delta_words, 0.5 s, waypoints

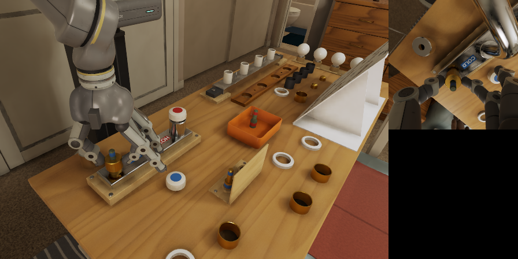R -157 386 410, 0 100 0, 100 0 7, 34, tips 0 -30 175, 30 96 176, 0 28 178, -30 103 173. Base. Camera 468, 3 60 80, 100 -4 0

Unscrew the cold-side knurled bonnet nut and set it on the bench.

R up 1 cw 48 open 7t500496500i500519489m500503500r500513490 B500500500
